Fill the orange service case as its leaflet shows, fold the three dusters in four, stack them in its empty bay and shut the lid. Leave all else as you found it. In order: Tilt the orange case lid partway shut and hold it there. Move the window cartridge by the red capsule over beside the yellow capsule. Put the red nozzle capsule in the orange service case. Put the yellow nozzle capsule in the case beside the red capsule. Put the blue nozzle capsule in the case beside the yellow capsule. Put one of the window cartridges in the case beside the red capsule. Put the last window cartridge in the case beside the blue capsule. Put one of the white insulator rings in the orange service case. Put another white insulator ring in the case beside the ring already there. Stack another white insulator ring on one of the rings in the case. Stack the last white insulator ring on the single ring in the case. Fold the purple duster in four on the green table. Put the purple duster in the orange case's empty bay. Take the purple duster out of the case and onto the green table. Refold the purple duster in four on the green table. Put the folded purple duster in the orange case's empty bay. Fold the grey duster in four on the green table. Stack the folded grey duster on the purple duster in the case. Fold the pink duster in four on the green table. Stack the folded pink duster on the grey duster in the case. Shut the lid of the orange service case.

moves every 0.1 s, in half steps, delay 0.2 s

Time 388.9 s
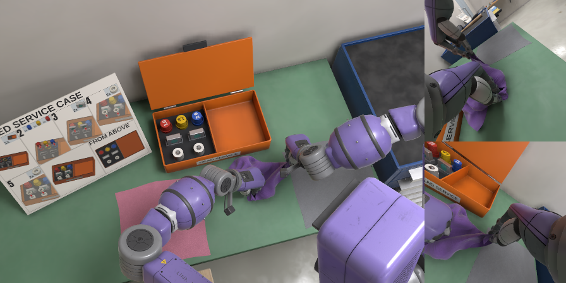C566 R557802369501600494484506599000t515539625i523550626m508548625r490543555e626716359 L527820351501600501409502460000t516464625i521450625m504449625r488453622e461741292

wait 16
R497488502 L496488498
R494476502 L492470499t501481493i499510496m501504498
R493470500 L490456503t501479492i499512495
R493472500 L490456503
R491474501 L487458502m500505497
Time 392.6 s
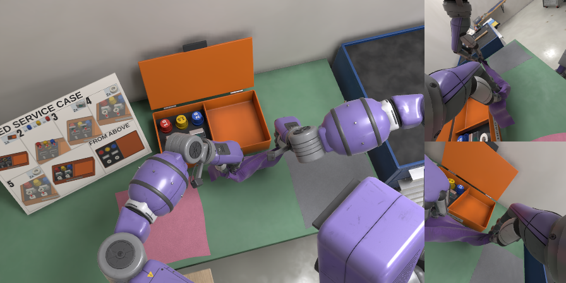C566 R546776371501600494484506599000t515539625i523550626m508548625r490543555e621701356 L510782356502600501405502470000t516463625i522450626m504449625r488453622e455726285

R492474503 L481462508
R492472503 L484460509
R492472503 L484458509498502501500
R494472502 L485458510
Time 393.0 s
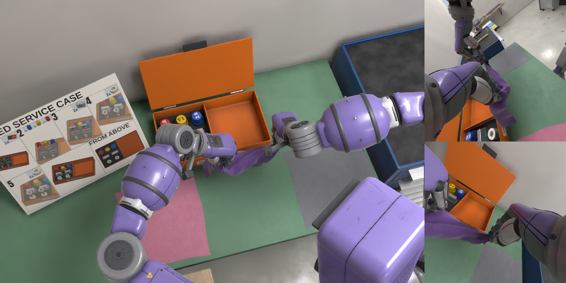C566 R544770372501600494484506599000t515539625i523550626m508548625r490543555e620699355 L505773358502600501404502472000t516463625i522450626m504449625r488453622e455723285

R495472503 L486460512
R493472505 L488458511
R492472503 L487458509e505478504
R494472502e497482492 L487460509e506476505
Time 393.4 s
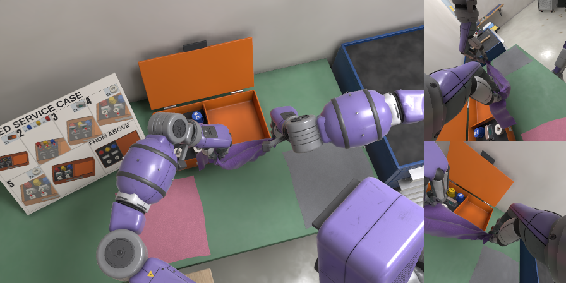C566 R543764372501600494484506599000t515539625i523550626m508548625r490543555e620696354 L502764360502600500404502473000t516463625i522450626m504449625r488453622e456720287

R494472502 L488462511
L493474507
R498494501
L500500500
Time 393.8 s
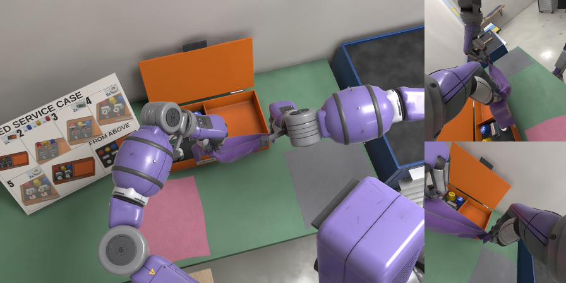C566 R541758373501600494484506599000t515539625i523550626m508548625r490543555e620693353 L500756362502600500404502473000t516463625i522450626m504449625r488453622e458716289

hold
hold
hold
hold
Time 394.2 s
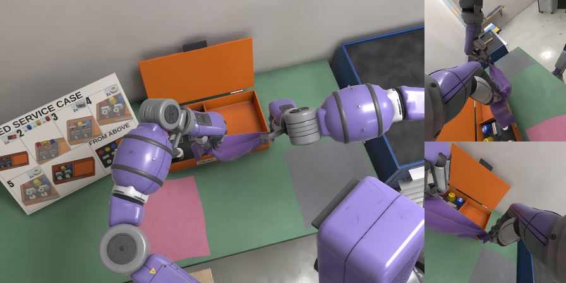C566 R541758373501600494484506599000t515539625i523550626m508548625r490543555e620693353 L500755362502600500404502473000t516463625i522450626m504449625r488453622e458716289

hold
hold
L500500500502500499500
hold
